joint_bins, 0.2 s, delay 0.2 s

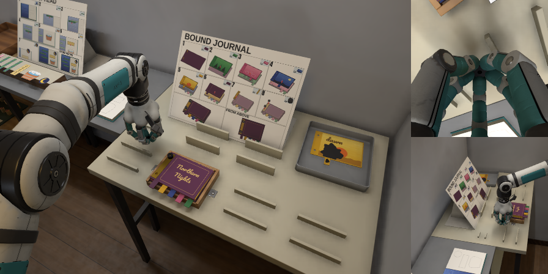R joints -43 56 52 1 70 -75, 578 495 62, 0 1 -100, -48 88 1, 13, tips 0 -14 146, 13 -4 146, 9 12 146, -9 12 146, -14 -5 146. Torso joints 579. Base. Camera 346 -121 703, 41 56 -72, 78 -62 -3

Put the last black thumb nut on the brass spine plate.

131 108 160 129 116 51 1 128 128 128 128 128 128 128 128 128 128 128 128 128 128 128 128 128 128 128
